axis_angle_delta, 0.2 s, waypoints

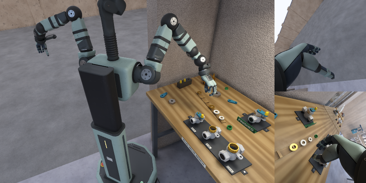R 262 -516 146, -3 2 -100, -54 -84 0, 25, tips 13 20 104, 20 58 105, 6 58 105, -8 34 55. L 75 630 319, 0 3 -100, -31 -95 -2, 81, tips 13 10 103, 18 -89 104, 3 -89 105, -11 -90 102. Base. Camera -698 -569 810, 71 41 -58, 46 -89 -7

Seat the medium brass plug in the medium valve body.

right position: 6.1 0.1 -0.3; rotation: 0.02 -0.06 1.00 14.2; gripper: 2.5; thumb: 0.0 0.1 0.0; middle: 0.0 0.0 0.0; ring: 0.0 0.0 0.0
left position: -0.1 0.0 0.0; rotation: -0.43 -0.90 0.08 0.1
base: 0.0 0.0 0.0
